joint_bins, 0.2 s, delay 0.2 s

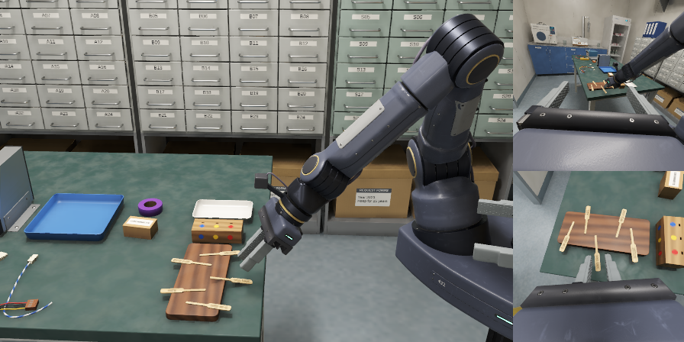R joints 129 -50 109 121 120 9 91, 507 -302 55, 58 -32 -75, -48 -88 0, 24. L joints 4 -1 -5 134 88 59 42, 387 81 270, 48 -87 -7, -88 -48 1, 110. Torso joints 429. Camera 995 359 653, -55 -71 -44, -79 62 -1

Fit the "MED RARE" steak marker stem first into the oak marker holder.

128 124 126 128 126 132 132 55 128 128 128 128 128 128 128 255 128
